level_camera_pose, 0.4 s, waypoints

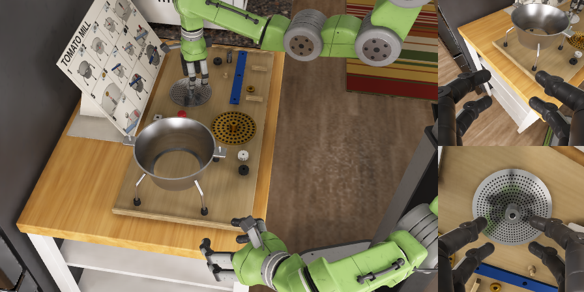R -70 931 1070, 0 100 0, -29 0 96, 49, tips 18 -35 147, 18 30 147, -18 30 147, -18 -30 147. L 13 780 439, -51 58 64, 78 1 62, 51, tips 18 36 147, 18 -32 147, -18 -32 147, -18 32 147. Base. Camera 1003, 0 76 65, 100 0 0
R483733518500600500471500596049t500500500i500500500m500500500r500500500 L503695360449558564578501562051t500500500i500500500m500500500r500500500 B500500500

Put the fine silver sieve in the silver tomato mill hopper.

R482733517500600500471500596029t500511498i500488497m500488497r500512497 L503695360449558564578500562046t500495499i500501500m500501500r500499500
